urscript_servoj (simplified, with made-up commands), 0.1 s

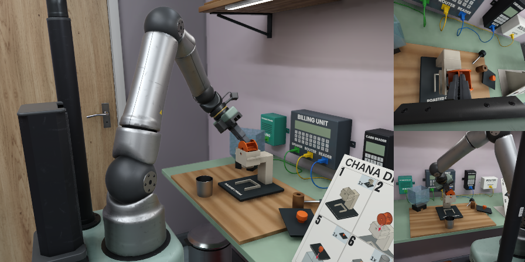R joints -37 21 8 109 -54 60 69, 493 229 193, 51 -44 -74, 0 -86 51, 1. Torso joints 532. Camera -105 -712 505, 39 89 -24, 91 -41 -3
servoj([-0.6454, 0.3714, 0.1438, 1.9062, -0.9493, 1.0474, 1.2053])
rq_move(252)
set_torso([0.532])

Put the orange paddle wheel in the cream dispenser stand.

servoj([-0.6522, 0.3963, 0.1378, 1.9199, -0.9689, 1.0245, 1.2420])
rq_move(248)
